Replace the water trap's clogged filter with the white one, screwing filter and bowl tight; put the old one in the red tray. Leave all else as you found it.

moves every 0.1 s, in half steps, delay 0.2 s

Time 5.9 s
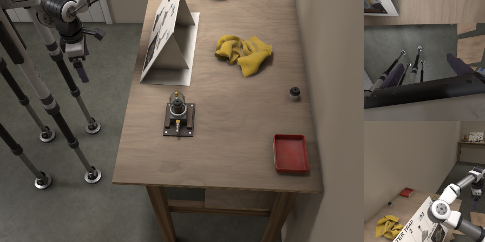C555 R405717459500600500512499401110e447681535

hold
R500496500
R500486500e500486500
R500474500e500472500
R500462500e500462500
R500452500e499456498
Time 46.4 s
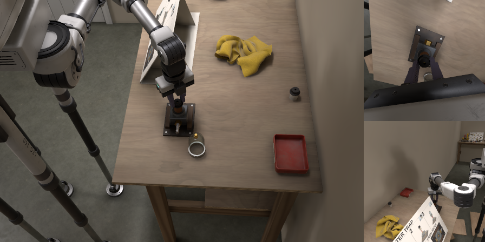C555 R477745440500600500589500546025e423672511

hold
R500500500500478500500e501508499
R500500500501438501500
R500500500501410501500
R500500500501402501500
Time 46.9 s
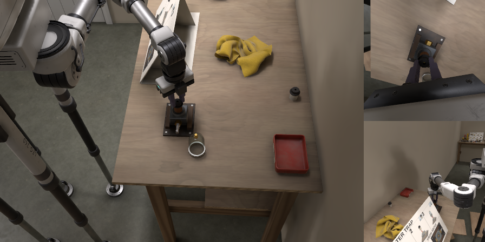C555 R477745440500600500577500564024e423673511

R500500500500400500500
R500500500500400500500e496508501
R500500500501402501500
R500500500501402501500
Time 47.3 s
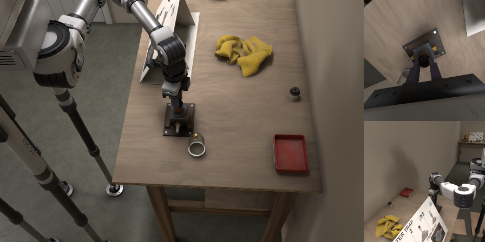C555 R477745440500600500523500597024e423673511

R500500500501402501500
R500500500501402501500e501506501
R500500500501402501500
R500500500501402501500
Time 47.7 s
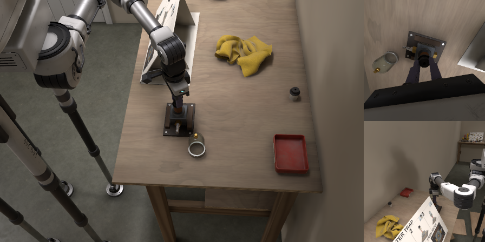C555 R477745440500600500452500588024e423674511

R500500500501402501500
R500500500500402503500
R500500500500400503500e503506500
R500500500500400503500
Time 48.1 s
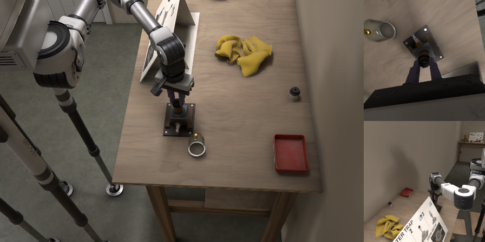C555 R477745440501600500403501524024e422675511

R500500500500424503515
R500500500500464503500
hold
hold
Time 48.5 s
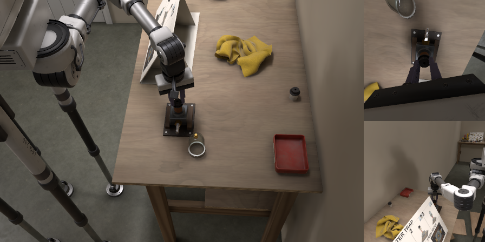C555 R477745440501600500404501472024e422676511

hold
hold
R499500499500522500500
R499500499500564500500
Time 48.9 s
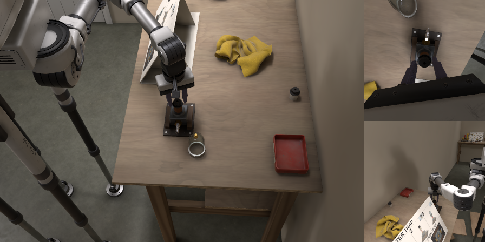C555 R477745440500600500404500471039e423676511

R500500500500594500500e499500501
R500500500499604499500
R500500500499606499500
R500498500500604500500
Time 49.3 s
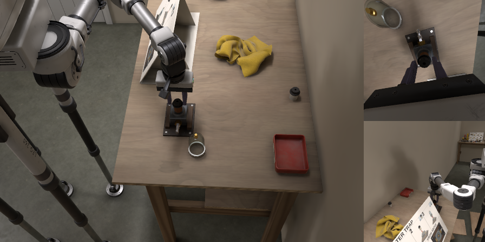C555 R477745440500600500405500531039e423676511

R500500500500604500500
R500500500499604499500
R499500501499604499500
R500500500500606500500
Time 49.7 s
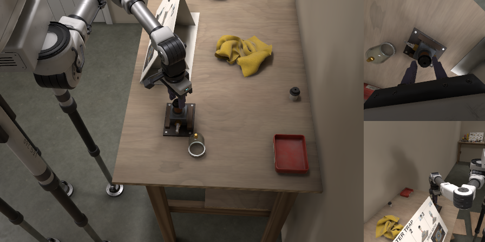C555 R477745440500600500454500589039e423674511

R500500500500606500500
R500500500499604499500
R500500500499604499500e499502501
R500500500499604499500
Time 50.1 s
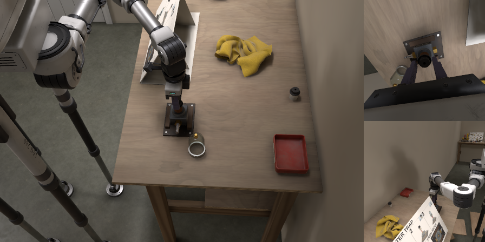C555 R477745440500600500521500598039e423673511

R500502500499604499500
R500502500500604500500
R500498500500606500500e501502499
R500498500499606499500
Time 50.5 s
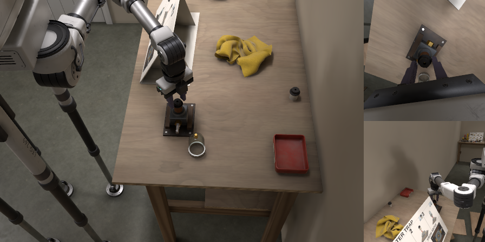C555 R477745440500600500589500546039e423672511

R500500500499604499500
R501500501501604499500
R500500500501604499500
R500500500500604500500
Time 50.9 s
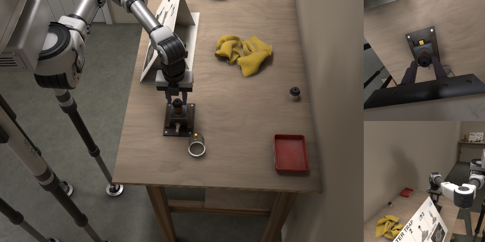C555 R477745440500600500598500479039e423673511

R500500500500604500500
R500500500499606499500
R500500500499606499500
R500500500500604500500
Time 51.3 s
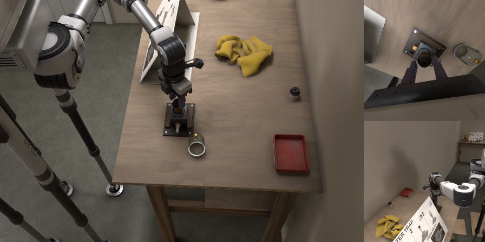C555 R477745440500600500545500411039e423671511

R500500500500604500500
R500500500500604500500
R500500500500582500500
R500500500500540500500
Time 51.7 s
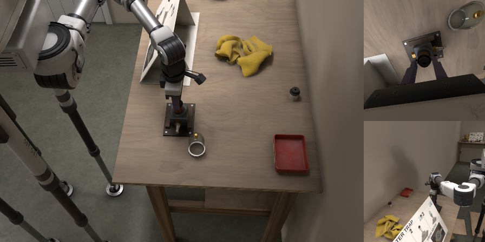C555 R477745440500600500469500405039e423670511

hold
hold
R500500500500500500475
hold
hold
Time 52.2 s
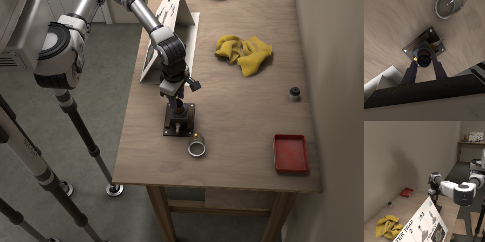C555 R477745440500600500453500412039e423670510

hold
hold
hold
R500500500500492500500
R500500500500452500500
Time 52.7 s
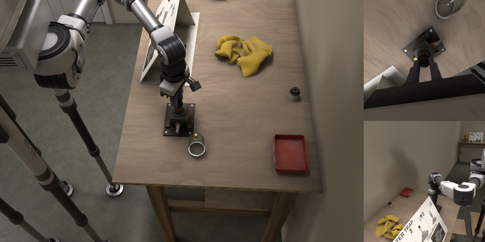C555 R477745440500600500453500412024e423670510

R500500500500412500500
R500500500500394500500
R500500500501390501500
R500500500501388501500
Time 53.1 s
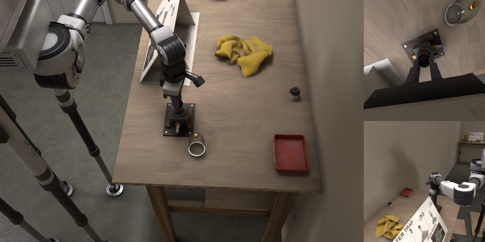C555 R477745440500600500485500401024e423670510

R500500500501388501500e501508501
R500500500501388501500
R500500500501388501500
R500500500500388503500
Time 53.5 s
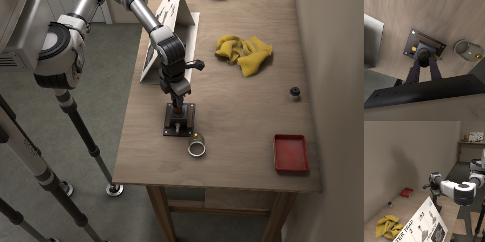C555 R477745440500600500571500429024e423670511

R500500500500388503500
R499500501500390503500
R499500501500390503500
R499500501500388503500
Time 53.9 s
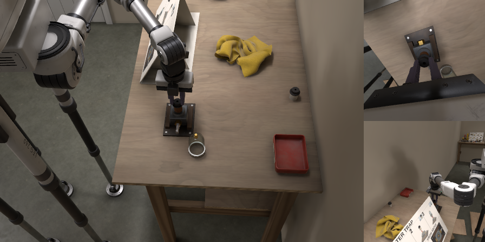C555 R477745440501600500600499495024e423670511

R499500501500388503500
R499500501500388503500
R499500501500388503500e500504500
R497500500500388503500
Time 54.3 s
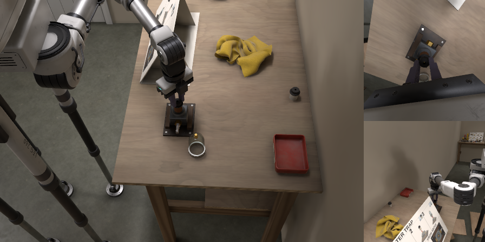C555 R477744440501600500571499570024e423669510

R497500500500388503500
R497500500500390503500
R497500500501390501500e499500501
R497500500501388501500
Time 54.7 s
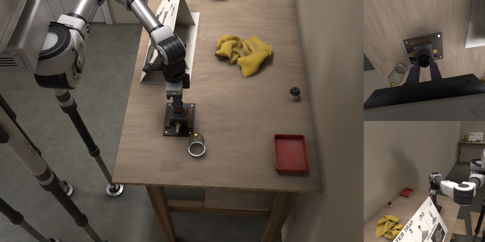C555 R477744440500600500495500600024e423669510

R499500499501388501500
R499500499500388503500
R499500499500388503500e501504501
R499500499500388503500
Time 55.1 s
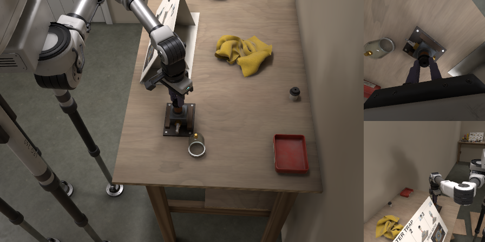C555 R477744440501600500417500555024e423668510

R499500499500396503500
R499500499500436503500
R499500499499478501500
R499500499499496501500
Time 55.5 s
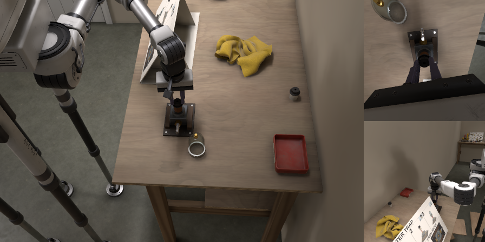C555 R477744440501600500402501481024e423668510

hold
hold
R499500499499500501515
hold
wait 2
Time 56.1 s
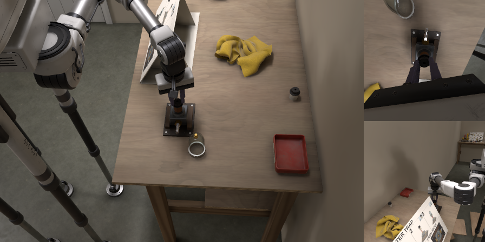C555 R477744440501600500403501477024e423668510

hold
hold
R501500501500508500500
R501500501500544500500
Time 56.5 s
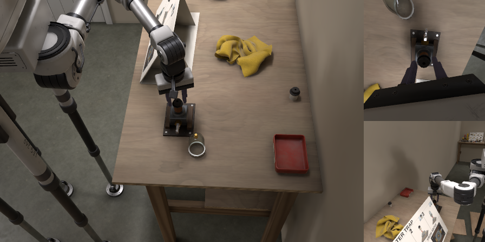C555 R477744440500600500403500477039e423669510

R500500500500584500500
R500500500500602500500
R500500500499604499500
R500500500499604499500e499510501
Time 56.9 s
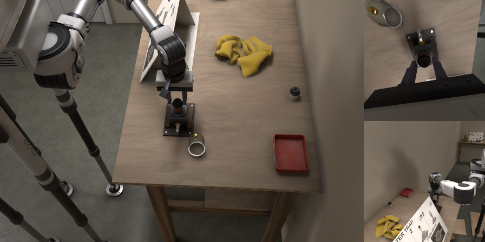C555 R477744440500600500402500519039e423668510

R500500500499604499500
R500500500499604499500
R500500500501604499500
R500500500501606499500
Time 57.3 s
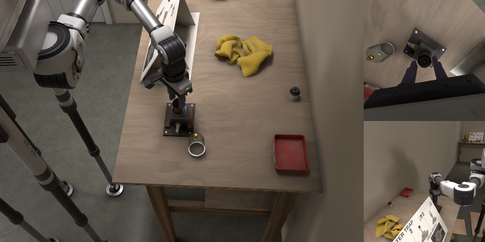C555 R477744440500600499452500588039e423669510

R500500500499606499500
R501500501499604499500e496506501
R500500500499604499500
R500500500500604500500
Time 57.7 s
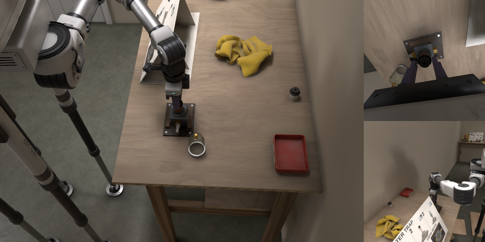C555 R477744440500600500528500596039e423669510

R500500500500604500500
R500500500500604500500
R500500500499606499500
R500500500499606499500e496508501
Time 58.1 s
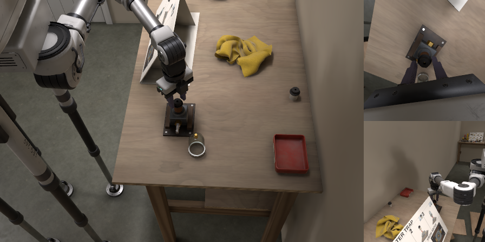C555 R477744440500600500588500548039e423669510

R500500500500604500500
R500500500500604500500
R500500500499604499500
R500500500499604499500
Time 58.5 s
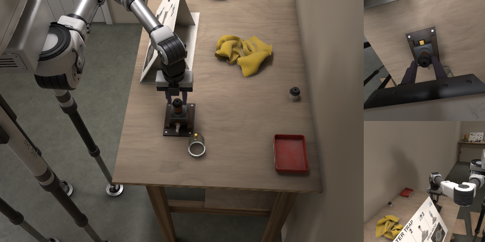C555 R477744440500600500596500472039e423670510

R500500500500604500500
R500500500500606500500
R500500500500606500500
R500500500499604499500
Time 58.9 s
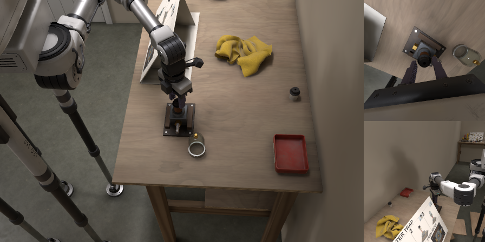C555 R477744440500600500557500418039e423670510

R500500500499604499500
R500500500499604499500
R500500500501598499500
R500500500501562499500
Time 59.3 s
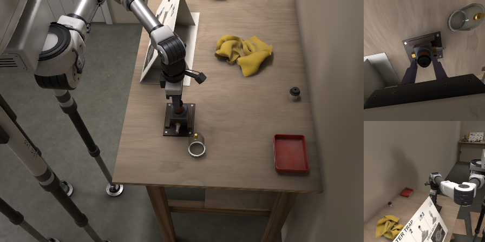C555 R477744440500600500481500402039e423670510

R500500500500522500500
hold
R500500500500500500475
hold
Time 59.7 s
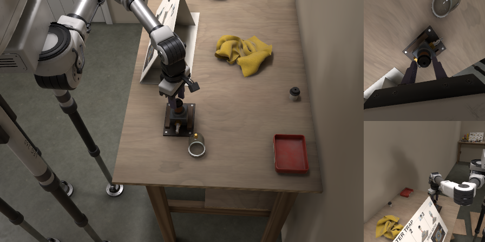C555 R477744440500600500447500415039e423669510

hold
hold
hold
hold
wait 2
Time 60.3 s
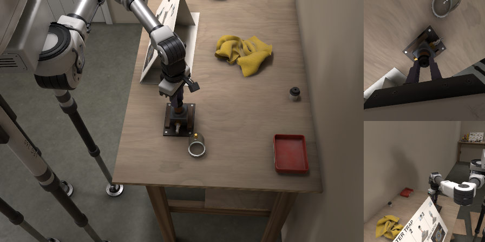C555 R477744440500600500447500415024e423669510

R500500500500452500500e499504501
R500500500500406500500
R500500500501390501500
R500500500500390503500e503504500
R500500500501388501500
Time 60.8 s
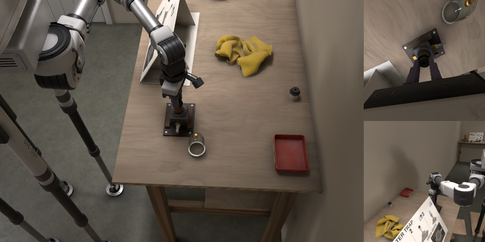C555 R477744440500600500478500402024e423670510

R500500500501388501500
R500500500500388500500
R500500500501388501500
R500500500501390501500
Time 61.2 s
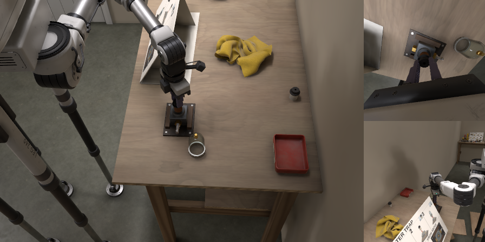C555 R477744440500600500558500418024e423670510

R500500500501390501500
R500500500499388501500e497504500
R500500500499388501500
R500500500500388503500
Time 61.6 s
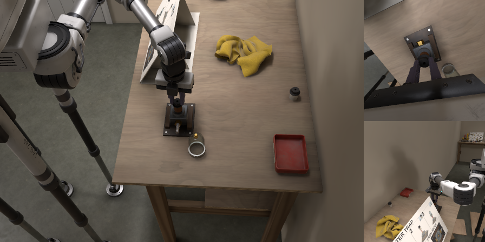C555 R477744440500600500600500498024e423669510

R500500500500388503500e504504499
R500500500501388501500
R500500500500390500500
R500500500500390500500
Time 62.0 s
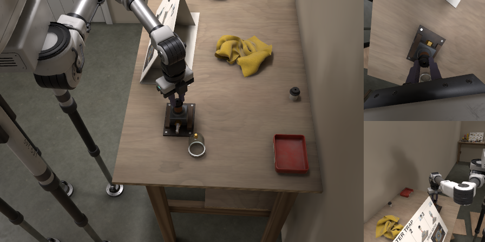C555 R477744440500600500568500573023e424669510

R500500500500388500500
R500500500499388501500
R500500500500388503500
R499500499501388501500
